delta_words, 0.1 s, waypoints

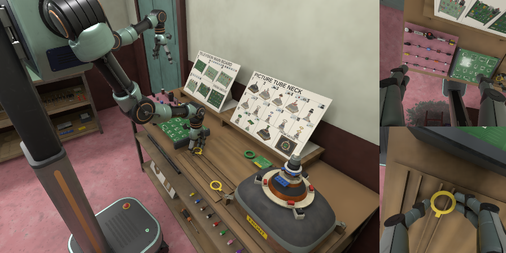R 5 735 875, 0 100 1, 56 -1 83, 45, tips 0 -32 145, 12 30 146, -12 31 146. L -180 400 1334, 0 100 0, 69 0 -72, 126, tips 0 75 145, 12 -74 147, -12 -74 147. Base. Camera 760, -2 56 83, 100 4 0

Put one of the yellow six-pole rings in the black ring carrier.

R down 1 near 1 tipaway 0 close 14t500503500i500497500m500497499 L right 0 B500500500
